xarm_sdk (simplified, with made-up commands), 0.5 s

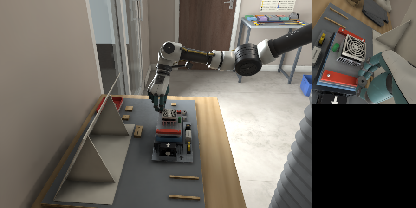R 542 -418 953, 0 0 -100, 57 82 0, 20, tips 15 29 124, 24 64 125, 6 64 124, -10 42 56, -22 42 51. Base. Camera 728 378 1466, -17 -84 -52, -98 21 -2
arm.set_servo_cartesian([542.2, -418.0, 952.9, 179.9, -0.1, 145.1])
arm.set_gripper_position(174)
arm.move_thumb(14.6, 29.1, 124.0)
arm.move_index(24.0, 64.0, 124.7)
arm.move_middle(6.2, 63.7, 124.3)
arm.move_ring(-10.1, 42.4, 55.7)
arm.move_little(-21.8, 41.6, 51.3)
base.move(0.0, 0.0, 0.0)

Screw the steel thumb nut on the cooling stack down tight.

arm.set_servo_cartesian([543.5, -417.6, 953.4, 180.3, -0.2, 138.0])
arm.set_gripper_position(13)
arm.move_thumb(16.2, 41.2, 121.6)
arm.move_index(23.2, 60.7, 124.2)
arm.move_middle(6.2, 59.3, 123.4)
arm.move_ring(-10.0, 40.4, 63.5)
arm.move_little(-20.7, 39.1, 56.9)
base.move(0.0, -0.1, 0.0)
